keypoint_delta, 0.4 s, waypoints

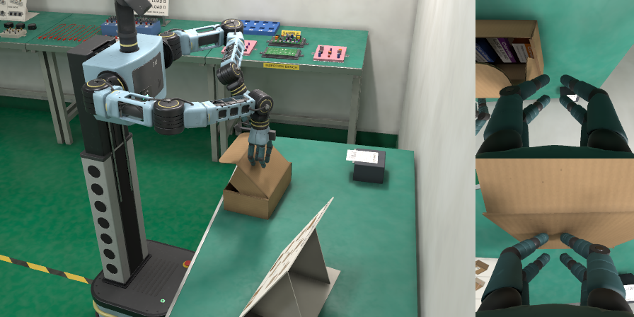R 53 1015 1618, 0 100 0, 39 0 92, 16, tips 19 -16 131, 19 16 131, -19 16 131, -19 -16 131. L 57 998 1848, 50 85 -19, 38 -1 92, 15, tips 18 16 131, 19 -15 131, -19 -15 131, -19 16 131. Base. Camera 1193, -1 53 85, 100 2 0

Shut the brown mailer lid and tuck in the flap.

R500500499498501497501501505t500500501i500500500m500500500r500500500 L482459407394537544390536536t500500500i500499500m500499500r500501500 B500500500
